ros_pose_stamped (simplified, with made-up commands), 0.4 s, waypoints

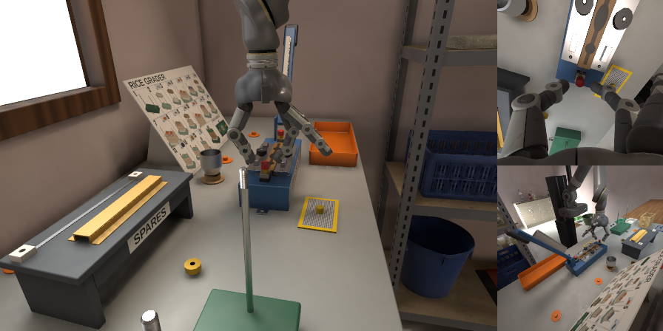R 521 -213 123, 0 0 -100, -99 -13 0, 38, tips 0 -32 176, 30 124 157, 0 29 178, -30 124 157. Base. Camera 482 397 356, 11 -91 -39, -99 -11 -4
pose: {position: {x: 0.5208, y: -0.2131, z: 0.1232}, orientation: {x: 0.751, y: -0.661, z: -0.001, w: 0.002}}
gripper: {position: 0.0381}
thumb: {thumb_x: 0.0000, thumb_y: -0.0324, thumb_z: 0.1759}
index: {index_x: 0.0303, index_y: 0.1239, index_z: 0.1574}
middle: {middle_x: 0.0000, middle_y: 0.0290, middle_z: 0.1779}
ring: {ring_x: -0.0303, ring_y: 0.1239, ring_z: 0.1574}
base: {forward: 0.0000, left: 0.0000, turn_left: 0.000}

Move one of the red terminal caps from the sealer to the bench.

pose: {position: {x: 0.5204, y: -0.2134, z: 0.1099}, orientation: {x: 0.751, y: -0.660, z: -0.001, w: 0.002}}
gripper: {position: 0.0237}
thumb: {thumb_x: 0.0000, thumb_y: -0.0246, thumb_z: 0.1759}
index: {index_x: 0.0303, index_y: 0.1248, index_z: 0.1577}
middle: {middle_x: 0.0000, middle_y: 0.0216, middle_z: 0.1779}
ring: {ring_x: -0.0303, ring_y: 0.1248, ring_z: 0.1577}
base: {forward: 0.0001, left: 0.0000, turn_left: 0.000}
